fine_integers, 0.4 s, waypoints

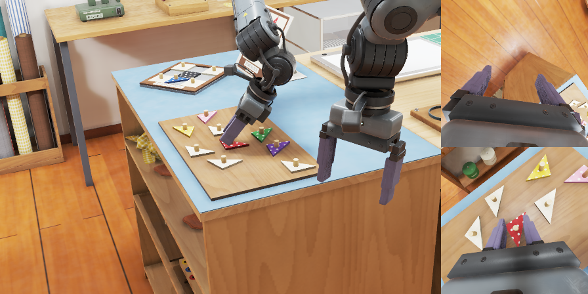R 408 -99 38, 53 -28 -80, -47 -88 0, 36. L 387 455 179, 13 -2 -99, 55 -83 9, 94. Base. Camera 815 1188 653, -26 -86 -43, -95 32 -7
40783,-9898,3794,27597,-6858,9274,3649,38743,45516,17948,29425,9010,1760,9400,0,0,0

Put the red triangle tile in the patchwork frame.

40759,-9913,3808,27600,-6855,9267,351,38742,45518,17948,29424,9010,1759,9400,-7,-7,4
